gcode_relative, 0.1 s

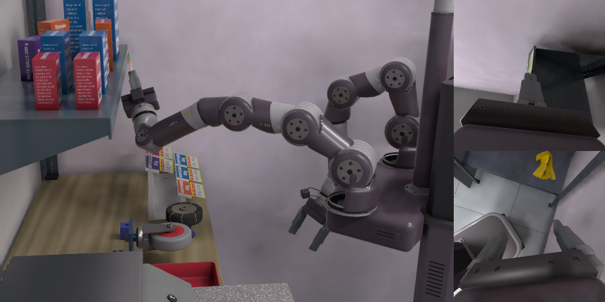R 309 -66 653, 31 41 -86, 91 -39 14, 94. L 733 228 1167, 65 -45 61, 71 65 -28, 0. Base. Camera -482 1559 1542, 53 -79 -32, -83 -56 1

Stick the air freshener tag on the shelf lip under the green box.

T2 G91 G1 X0.0 Y0.0 Z0.0 A0.0 B0.0 C0.0 S0.1
